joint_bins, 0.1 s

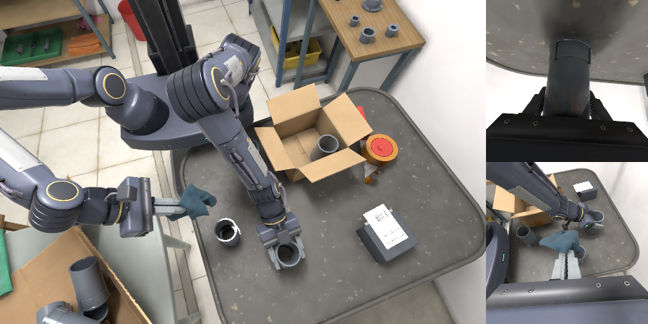R joints 25 33 51 97 -2 51 110, 462 -21 318, 0 71 -71, 100 0 0, 3. L joints -34 66 -48 107 0 -30 28, 616 215 104, 79 14 -60, -17 99 0, 67. Torso joints 488. Base. Camera 630 118 867, -40 4 -91, 22 97 -5

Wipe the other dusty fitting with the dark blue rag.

128 128 128 128 128 128 128 0 130 131 129 127 129 126 128 132 128 128 128 128
